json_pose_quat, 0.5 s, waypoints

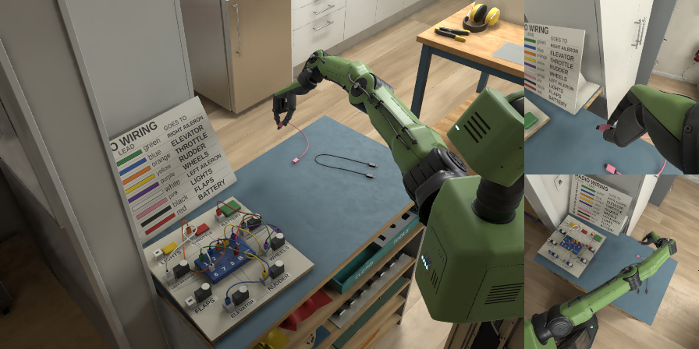R 314 -745 1038, 23 47 -85, 76 -63 -15, 2, tips 15 34 124, 16 57 126, 7 44 63, -10 43 56. Base. Camera 469 539 1941, -5 -75 -66, -99 10 -4
{"arm": {"position": [0.314, -0.745, 1.038], "rotation": [0.175, -0.879, -0.392, -0.207], "gripper": 0.002, "thumb": [0.015, 0.034, 0.124], "index": [0.016, 0.057, 0.126], "middle": [0.007, 0.044, 0.063], "ring": [-0.010, 0.043, 0.056]}, "base": [0.000, 0.000, 0.000]}

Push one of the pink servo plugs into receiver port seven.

{"arm": {"position": [0.314, -0.746, 1.037], "gripper": 0.000, "thumb": [0.016, 0.042, 0.122], "index": [0.017, 0.049, 0.123], "middle": [0.007, 0.044, 0.064], "ring": [-0.010, 0.043, 0.057]}}
